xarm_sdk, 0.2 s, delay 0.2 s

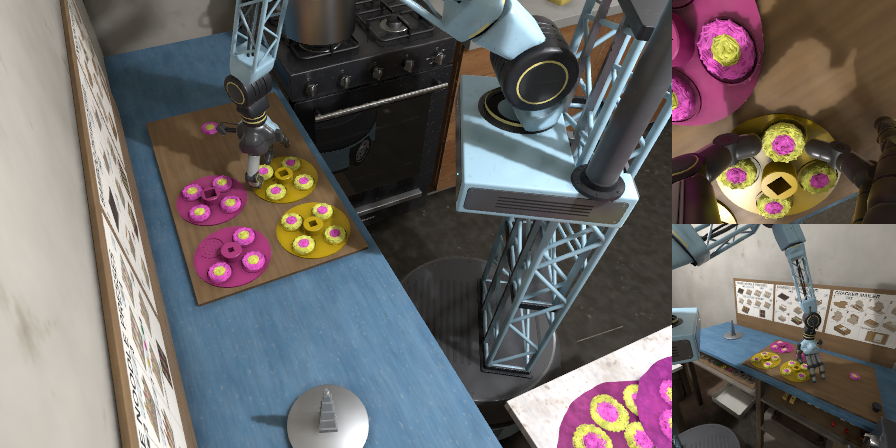R 645 -51 24, 0 -4 -100, -6 -100 4, 49, tips 0 -38 160, 30 113 166, 0 34 161, -30 115 165. Base. Camera 294 915 947, 11 -66 -75, -99 -15 -1
arm.set_servo_cartesian([644.5, -51.2, 24.5, 177.6, 0.0, -3.6])
arm.set_gripper_position(271)
arm.move_thumb(0.0, -37.6, 159.8)
arm.move_index(30.3, 112.6, 165.9)
arm.move_middle(0.0, 34.3, 160.5)
arm.move_ring(-30.3, 115.1, 165.1)
base.move(0.0, 0.0, 0.0)

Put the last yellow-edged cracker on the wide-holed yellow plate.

arm.set_servo_cartesian([644.3, -51.8, 27.2, 177.7, -0.1, -3.7])
arm.set_gripper_position(301)
arm.move_thumb(0.0, -40.8, 164.7)
arm.move_index(30.3, 113.7, 165.4)
arm.move_middle(0.0, 37.7, 164.6)
arm.move_ring(-30.3, 114.6, 166.0)
